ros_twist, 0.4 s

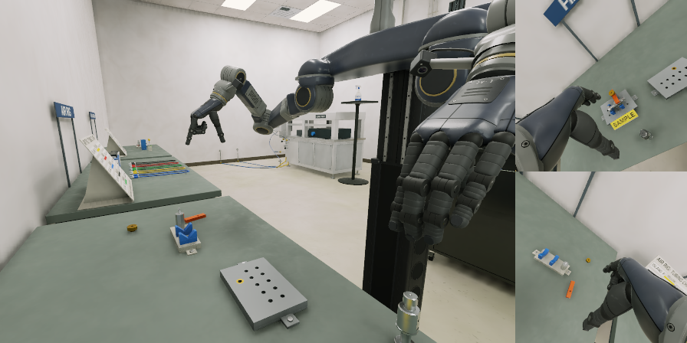R 433 -324 1110, 0 0 -100, 100 0 0, 71, tips 15 -12 123, 15 105 124, 6 44 76, -10 40 69, -21 38 62. L 374 358 1078, 0 0 -100, -100 0 0, 96, tips 15 12 123, 21 -106 124, 4 -106 125, -13 -107 122, -28 -104 102. Base. Camera 660 497 1178, -44 -87 -21, -89 46 -2

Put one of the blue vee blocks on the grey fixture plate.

right_twist: {linear: {x: 0.064, y: 0.108, z: -0.092}, angular: {x: 0.00, y: 0.00, z: 0.00}}
right_gripper: {position: 0.042}
right_thumb: {thumb_x: 0.001, thumb_y: 0.046, thumb_z: 0.002}
right_index: {index_x: 0.000, index_y: -0.045, index_z: 0.002}
right_middle: {middle_x: 0.000, middle_y: 0.000, middle_z: 0.000}
right_ring: {ring_x: 0.001, ring_y: 0.000, ring_z: -0.004}
right_little: {little_x: 0.000, little_y: 0.002, little_z: -0.005}
left_twist: {linear: {x: 0.000, y: 0.000, z: 0.000}, angular: {x: 0.00, y: 0.00, z: 0.00}}
left_gripper: {position: 0.096}
left_thumb: {thumb_x: 0.000, thumb_y: 0.000, thumb_z: 0.000}
left_index: {index_x: 0.000, index_y: 0.000, index_z: 0.000}
left_middle: {middle_x: 0.000, middle_y: 0.000, middle_z: 0.000}
left_ring: {ring_x: 0.000, ring_y: 0.000, ring_z: 0.000}
left_little: {little_x: 0.000, little_y: 0.000, little_z: 0.000}
cmd_vel: {linear: {x: 0.000, y: 0.000}, angular: {z: 0.000}}
